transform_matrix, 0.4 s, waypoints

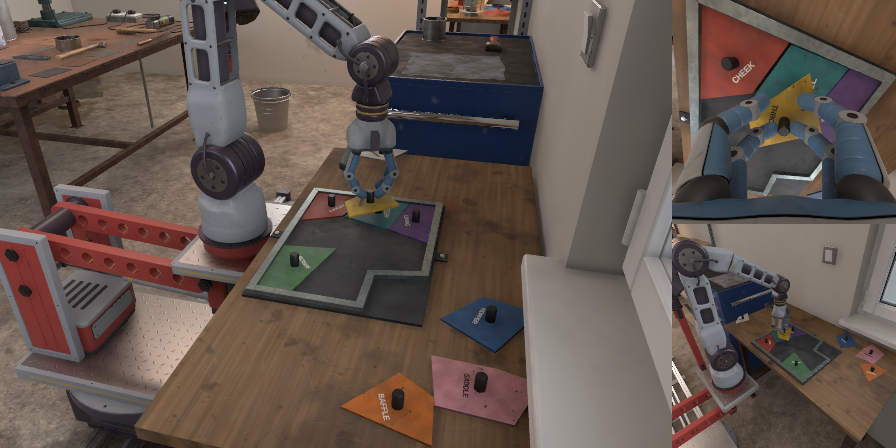R 650 -48 875, -1 1 -100, 93 37 0, 29, tips 18 -23 147, 18 23 147, -18 13 145, -18 -15 145. Base. Camera 838 -994 1352, -23 83 -50, 97 26 0
matrix: -0.366 0.931 -0.005 0.650 0.931 0.366 0.013 -0.048 0.014 0.000 -1.000 0.875; gripper: 0.029; thumb: 0.018 -0.023 0.147; index: 0.018 0.023 0.147; middle: -0.018 0.013 0.145; ring: -0.018 -0.015 0.145
base: 0.000 0.000 0.000

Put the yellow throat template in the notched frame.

matrix: 0.086 0.996 -0.005 0.650 0.996 -0.086 0.002 -0.207 0.002 -0.005 -1.000 0.875; gripper: 0.030; index: 0.018 0.022 0.147; middle: -0.018 0.007 0.142; ring: -0.018 -0.008 0.143
